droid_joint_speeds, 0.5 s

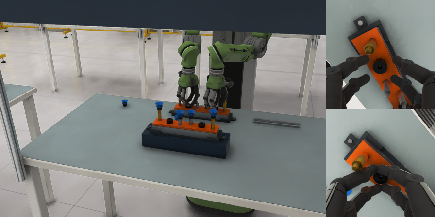R joints -11 -8 37 76 131 133 8, 469 -123 62, 0 0 -100, -70 72 0, 0, tips 18 -11 146, 18 1 144, -18 7 146, -18 -6 144. L joints -26 1 34 70 132 132 -50, 470 8 67, 0 0 -100, 88 -47 0, 36, tips 19 26 146, 18 -26 147, -18 -26 146, -18 26 147. Torso joints 827. Base. Camera 1905 266 726, -85 -31 -42, -33 94 -3

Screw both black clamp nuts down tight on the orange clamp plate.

[0.00, 0.01, -0.03, 0.00, 0.03, -0.04, 0.02, 1.00, 0.000, 0.000, 0.000, 0.000, 0.000, 0.000, 0.000, 0.000, 0.000, 0.000, 0.000, 0.000, 0.01, 0.05, -0.12, 0.07, 0.14, -0.04, 0.60, 0.73, 0.000, -0.003, 0.002, 0.000, 0.005, -0.002, 0.000, 0.004, 0.001, 0.000, -0.002, -0.002, 0.000, 0.000, 0.000, 0.000]
